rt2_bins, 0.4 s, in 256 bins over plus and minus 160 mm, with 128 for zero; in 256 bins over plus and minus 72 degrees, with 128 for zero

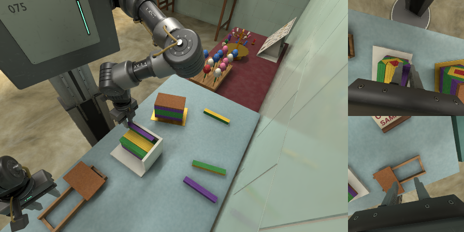R 380 -290 157, 0 0 -100, 0 -100 0, 42. L 273 68 115, 0 0 -100, -22 98 0, 18. Base. Camera 708 -108 741, -41 45 -79, 69 72 5

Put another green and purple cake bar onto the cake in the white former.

0 128 128 128 128 128 128 158 128 129 127 128 128 128 178 128 128 128
